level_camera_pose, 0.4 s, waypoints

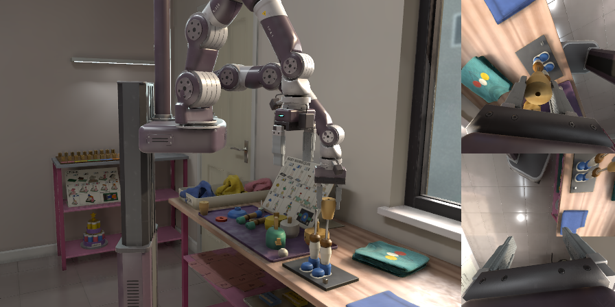R 158 165 1010, 0 100 0, 78 0 63, 94. L 318 360 1293, 0 100 -1, -99 0 15, 46. Base. Camera 606, 0 15 99, 100 -1 0
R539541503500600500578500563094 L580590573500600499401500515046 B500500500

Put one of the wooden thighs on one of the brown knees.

L580605573500600499401500515036
